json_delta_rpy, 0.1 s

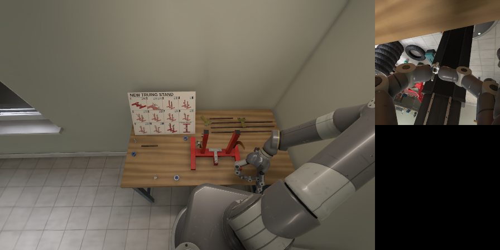R 308 -63 112, -43 33 -84, -24 -94 -25, 7, tips 0 -19 158, 30 99 175, 0 11 160, -30 95 176. Base. Camera 9 171 981, 54 12 -83, 22 -98 0

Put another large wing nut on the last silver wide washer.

{"arm": {"position": {"x": 16.0, "y": -7.4, "z": 7.3}, "rotation": {"roll": 2.8, "pitch": 4.1, "yaw": -2.9}, "grip": 0.00}}
